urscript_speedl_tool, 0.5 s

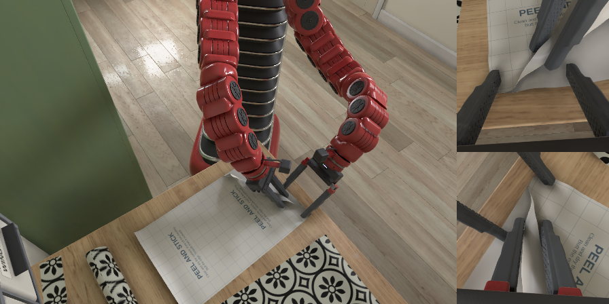R 144 770 385, 53 84 -13, -42 12 -90, 20. L 178 780 385, -59 71 -40, -55 1 83, 80. Camera 1595, 0 82 57, 100 0 0

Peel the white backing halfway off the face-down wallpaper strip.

speedl(in_tool([0.005, -0.005, -0.009, 0.00, 0.00, 0.00]), a=5) # right
rq_move(191) # right
speedl(in_tool([0.000, 0.000, 0.000, 0.00, 0.00, 0.00]), a=5) # left
rq_move(0) # left
